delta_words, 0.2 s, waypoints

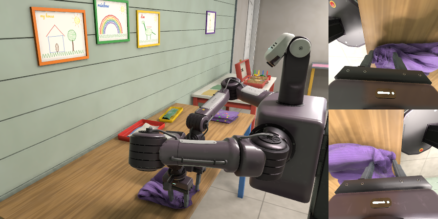R 117 676 1016, -8 99 -13, 86 0 -51, 54. L 61 678 908, 8 99 14, -86 0 52, 56. Base. Camera 1486, 0 31 95, 100 0 0

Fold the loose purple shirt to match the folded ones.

R right 0 close 40 L right 0 tipaway 0 close 40 B500500500
